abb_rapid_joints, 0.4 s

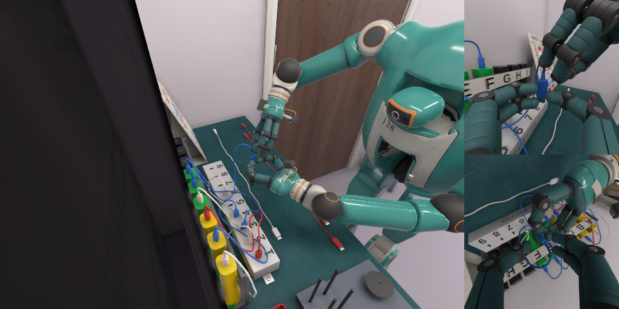R joints 37 50 -17 124 49 -81 -19, 503 -193 201, 62 29 -73, 17 86 49, 32, tips 0 -25 146, 12 24 147, -12 24 147. L joints 39 -2 -21 71 94 -38 11, 526 -183 164, 33 -94 6, -94 -33 2, 9, tips 0 14 130, 12 -13 130, -12 -11 130. Torso joints 484. Base. Camera 808 253 633, -34 -68 -65, -88 47 -4
T_ROB_R: MoveAbsJ [37.1,50.0,-17.3,124.2,48.6,-81.4,-18.9], vmax, fine, tool0;
T_ROB_R: g_MoveTo 31.9;
T_ROB_R: Set_thumb [0.0,-24.8,145.8];
T_ROB_R: Set_index [11.5,23.9,146.7];
T_ROB_R: Set_middle [-11.5,24.5,146.9];
T_ROB_L: MoveAbsJ [38.8,-2.3,-21.1,71.4,94.4,-38.1,11.0], vmax, fine, tool0;
T_ROB_L: g_MoveTo 9.4;
T_ROB_L: Set_thumb [0.0,14.2,129.8];
T_ROB_L: Set_index [11.5,-13.1,130.0];
T_ROB_L: Set_middle [-11.5,-11.4,129.8];
Set_torso [483.9];
Set_base [0.0,0.0,0.0];

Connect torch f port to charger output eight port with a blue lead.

T_ROB_R: MoveAbsJ [37.2,49.8,-17.4,124.0,48.6,-81.3,-18.8], vmax, fine, tool0;
T_ROB_R: g_MoveTo 25.7;
T_ROB_R: Set_thumb [0.0,-19.8,145.8];
T_ROB_R: Set_index [11.5,19.9,146.7];
T_ROB_R: Set_middle [-11.5,19.5,146.9];
T_ROB_L: MoveAbsJ [38.6,-2.6,-20.9,71.4,94.7,-38.0,10.3], vmax, fine, tool0;
T_ROB_L: g_MoveTo 0.0;
T_ROB_L: Set_thumb [0.0,5.1,124.4];
T_ROB_L: Set_index [11.5,-4.4,125.3];
T_ROB_L: Set_middle [-11.5,-3.7,125.1];
Set_base [-0.2,-0.1,0.0];
